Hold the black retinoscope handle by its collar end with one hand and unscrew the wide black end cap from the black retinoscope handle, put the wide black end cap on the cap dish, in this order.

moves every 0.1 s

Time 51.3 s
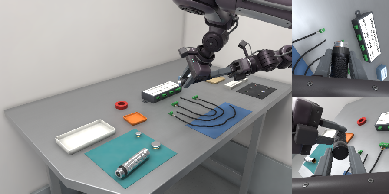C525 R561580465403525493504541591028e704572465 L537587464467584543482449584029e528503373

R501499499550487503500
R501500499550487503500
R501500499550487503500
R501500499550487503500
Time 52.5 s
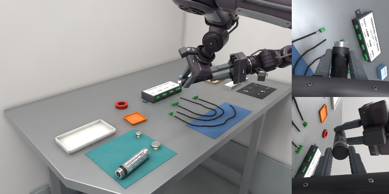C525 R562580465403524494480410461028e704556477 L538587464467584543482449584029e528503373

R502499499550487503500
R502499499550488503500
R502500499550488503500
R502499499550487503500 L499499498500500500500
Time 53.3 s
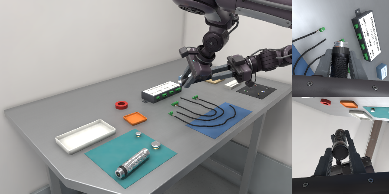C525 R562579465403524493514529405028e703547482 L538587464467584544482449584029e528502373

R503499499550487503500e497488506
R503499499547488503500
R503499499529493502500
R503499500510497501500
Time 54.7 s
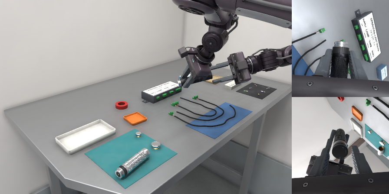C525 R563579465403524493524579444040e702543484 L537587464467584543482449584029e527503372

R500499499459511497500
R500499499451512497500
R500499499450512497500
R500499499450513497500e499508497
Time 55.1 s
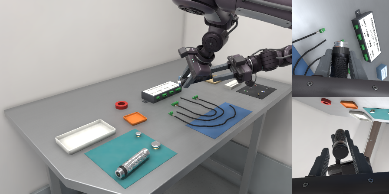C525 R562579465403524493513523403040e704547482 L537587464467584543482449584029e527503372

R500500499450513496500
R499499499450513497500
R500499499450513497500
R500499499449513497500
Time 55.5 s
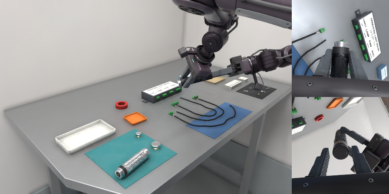C525 R562580465403524494493448415040e704551480 L537587464467584543482449584029e527503372

R500499499450512497500
R500500499450512497500
R500500499450513496500
R500499499450513496500
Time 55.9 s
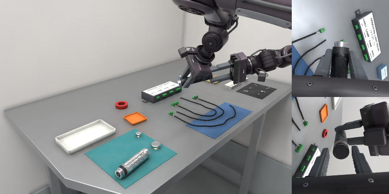C525 R562580465403525494477405478040e705556477 L537587464467584543482449584029e527503372

R500499498450513497500e498508495
R500500499450513497500
R500499499450512497500
R500500499449512497500
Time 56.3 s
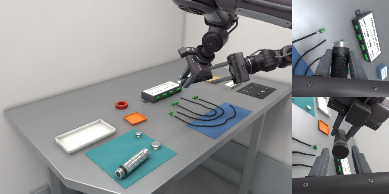C525 R562580465403524493476419554040e705561474 L537587464467584543482449584029e527503372

R500499499450513497500
R500499499450513496500
R500499498450512496500
R501499499450512497500
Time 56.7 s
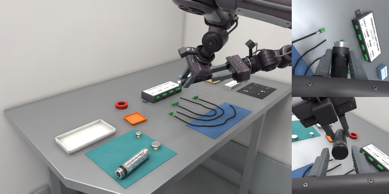C525 R561580465403525493489482598040e705566469 L537587464467584543482449584029e527503372

R501499499449513497500
R501499499449513497500e496512490
R500499499450513497500
R500499499450512497500
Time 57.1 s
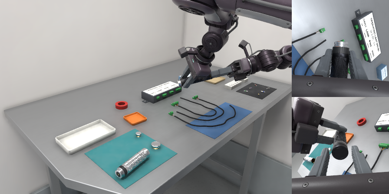C525 R561580465403524493508557582040e704572464 L537587464467584543482449584029e527503372

R500499499450512497500
R501499499450513496500
R501499499450513496500
R500499499450513497500e492512485
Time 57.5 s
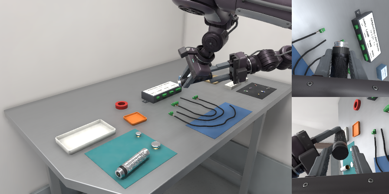C525 R561580465403525493523596517040e702579457 L537587464467584543482449584029e527503372

R500500499450512497500
R501500500449512497500
R501500499453512497500
R501499499471508498500e490511484
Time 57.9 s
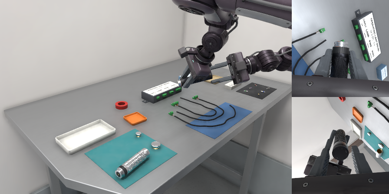C525 R561580465403524493524578443040e698584449 L537587464467584543482449584029e527503372

hold
hold
R500499500500500500460
hold
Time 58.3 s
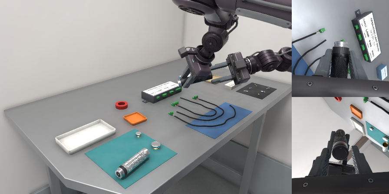C525 R561580465403524493523573435040e697585447 L537587464467584543482449584029e527503372

R501499499
hold
hold
hold
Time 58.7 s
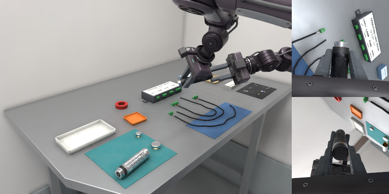C525 R561580465403524493523573435028e697585447 L537587464467584543482449584029e527503372

R501499499504499501500
R501499499522494502500
R501499499541490503500
R501499499549488503500
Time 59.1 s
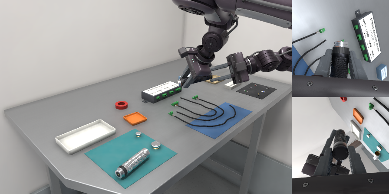C525 R561580465403524493525590464028e699583450 L537587464467584543482449584029e527503372

R501499499550487503500
R501499499550487503500
R501500499550487503500
R501500499550487503500e505484519
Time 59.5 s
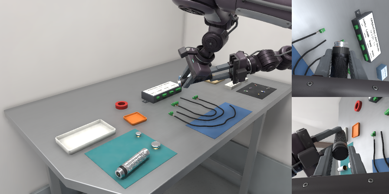C525 R561580465403524493520589541028e702578458 L537587464467584543482449584029e528503372

R501500499551487503500
R501500499551487503500
R501500498550487503500
R501499499550487503500
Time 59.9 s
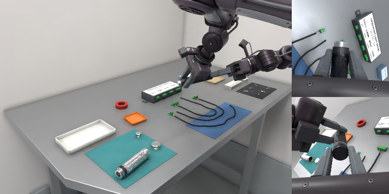C525 R561580465403524493502534594028e704571465 L537587464467584543482449584029e528503373

R501499499550487503500
R501500499550487503500
R501500499550487503500
R502500499550487503500
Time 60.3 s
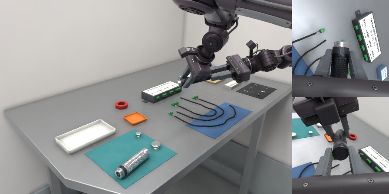C525 R561580465403524493484459590028e705566470 L537587464466584543481449584029e528503373

R502500499551487503500e499486512
R502500499551487503500
R502499499550488503500
R502499499550488503500
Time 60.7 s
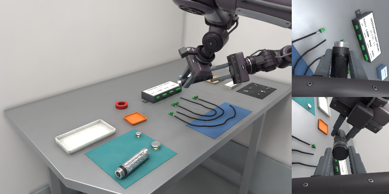C525 R562580465403524494475408531028e705560474 L538587464467584543482449584029e528503373

R502499499550487503500
R502499500550487503500
R502499500551487503500
R502499500551487503500 L499499498500500500500
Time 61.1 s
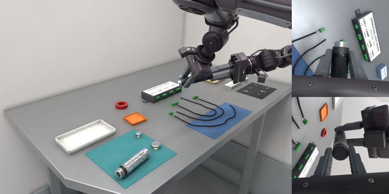C525 R562580465403524493482413454028e705556477 L538587464467584543482449584029e528503373

R502499499551488503500e497487508 L499499498
R502499499550488503500
R502499499550487503500
R503499499550487503500
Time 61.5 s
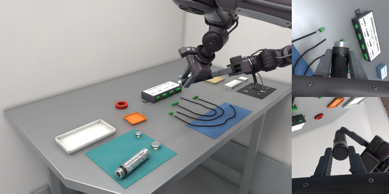C525 R562579465403524494497461408028e704551480 L538587464467584544482449584029e527503372

R503499499551487503500
R503499499551487503500
R503499499550487504500
R503499499550487504500
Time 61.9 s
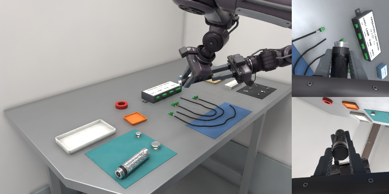C525 R562580465403524493517546413028e703547482 L538587464467584544482449584029e528503373

R503499499547488503500
R503498499529493502500
hold
R502499499501499500500
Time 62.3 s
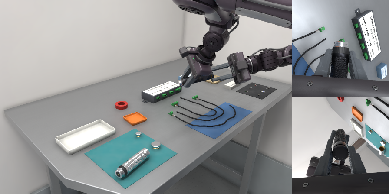C525 R562579465403524493523579444028e702544483 L538587464467584544482449584029e528502373

hold
hold
R503499498499500500512
hold
hold
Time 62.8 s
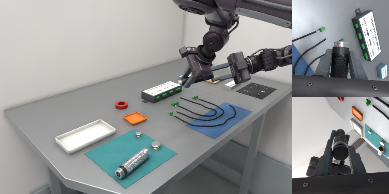C525 R562579465403524493524580444029e702544483 L538587464467584543482449584029e528502373

R502499499500500500500
R501499499496501500500
R500499499478506499500
R500499499459510497500e499505498
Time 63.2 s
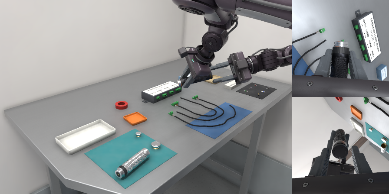C525 R563579465403524493522570432040e703545483 L537587464467584543482449584029e527503372

R500499498451512497500
R499499499450513497500
R500500498450513497500
R500499499450513497500
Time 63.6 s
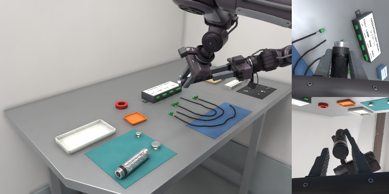C525 R562579465403524494507502400040e704549481 L537587464467584543482449584029e527503372

R500499499450512497500
R500499499449512497500
R500500499449513496500
R500500499450513496500e498508497
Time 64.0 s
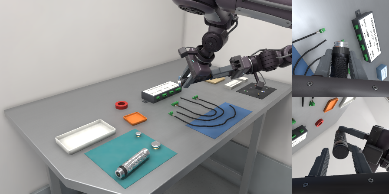C525 R562579465403524494488432428040e705554478 L537587464467584543482449584029e527503372

R500499499450513497500
R500499499450513497500
R500500498449512497500
R500499499449512497500
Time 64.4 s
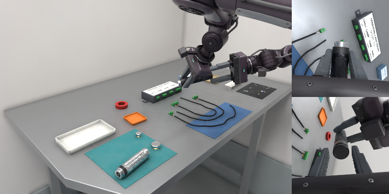C525 R562580465403524494476403489040e705558476 L537587464467584543482449584029e527503372

R500499499450513496500
R500500499450513496500
R500499499450513497500
R500499499450513497500e497510492
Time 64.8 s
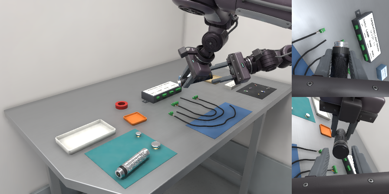C525 R562580465403525494478433571040e705563472 L537587464467584543482449584029e527503372

R500499498450512497500
R500499500450512497500
R500500499449513496500
R501499499449513496500
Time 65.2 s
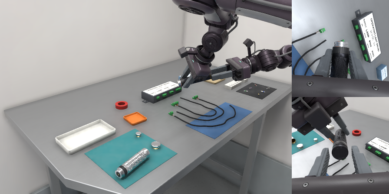C525 R561580465403524493491494599040e705569467 L537587464467584543482449584029e527503372

R501499498450512497500
R501499499450512497500
R500499499450513497500e495512489
R500499499450513497500
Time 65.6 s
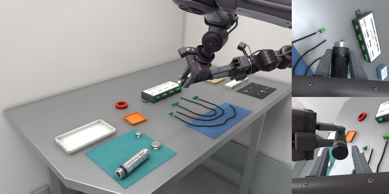C525 R562580465403524493511566574040e703574462 L537587464467584543482449584029e527503372

R501499499450512497500
R501500499449512496500
R500500499450513496500
R500499499450513497500
